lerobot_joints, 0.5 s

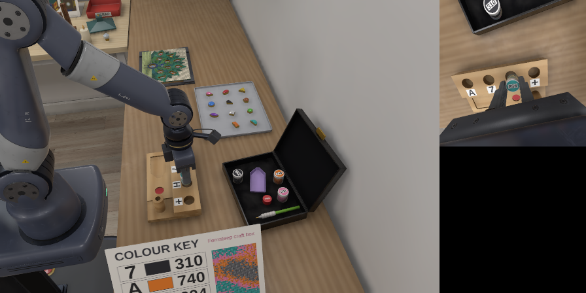R joints -6 24 109 0 46 0, 406 41 74, 1 1 -100, 10 -99 0, 27. Torso joints 429. Base. Camera 411 -554 758, 11 70 -70, 98 -17 -2
{"j1.pos": -6.5, "j2.pos": 24.0, "j3.pos": 108.9, "j4.pos": 0.4, "j5.pos": 46.5, "j6.pos": 0.3, "grip.pos": 24, "t1.pos": 428.8, "forward.pos": 0.0, "left.pos": 0.0, "turn_left.pos": 0.0}

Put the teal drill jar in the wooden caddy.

{"j1.pos": -6.7, "j2.pos": 24.7, "j3.pos": 109.6, "j4.pos": 0.5, "j5.pos": 45.3, "j6.pos": 0.4, "grip.pos": 21, "t1.pos": 428.8, "forward.pos": 0.0, "left.pos": 0.1, "turn_left.pos": 0.0}
